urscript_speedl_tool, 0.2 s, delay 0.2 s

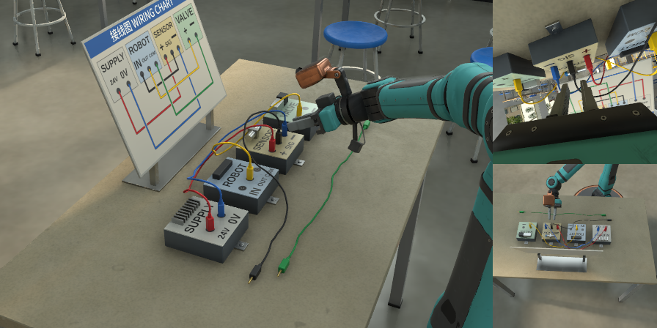R 119 727 1299, -79 47 38, -47 -7 -88, 22. Camera 835, 0 54 84, 100 -1 0

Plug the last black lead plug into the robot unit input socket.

speedl(in_tool([-0.041, 0.107, -0.078, 0.19, 0.40, 0.52]), a=5)
rq_move(205)
